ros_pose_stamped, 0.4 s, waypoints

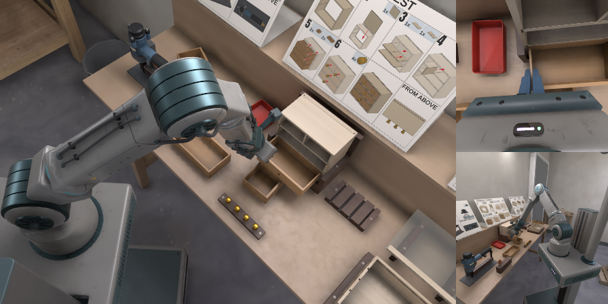R 342 -461 80, 36 -35 -86, -69 -72 0, 3. Base. Camera -240 -341 1030, 51 -2 -86, 4 -100 4
pose: {position: {x: 0.3423, y: -0.4613, z: 0.0801}, orientation: {x: 0.895, y: -0.361, z: 0.242, w: 0.097}}
gripper: {position: 0.0031}
base: {forward: 0.0000, left: 0.0000, turn_left: 0.000}

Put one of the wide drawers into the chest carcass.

pose: {position: {x: 0.3581, y: -0.4754, z: 0.0796}, orientation: {x: 0.896, y: -0.361, z: 0.241, w: 0.097}}
gripper: {position: 0.0000}
